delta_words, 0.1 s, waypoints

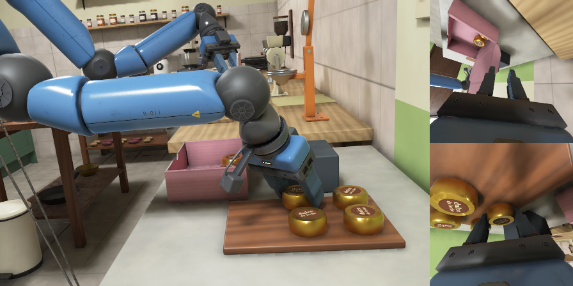R 118 254 614, 39 83 39, -71 0 70, 55. L 41 80 1023, 30 71 -64, 90 0 43, 29. Base. Camera 293, -2 25 97, 100 9 0

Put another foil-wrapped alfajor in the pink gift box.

R left 30 up 30 near 10 tipaway 0 close 3 L up 1 ccw 1 B501499500
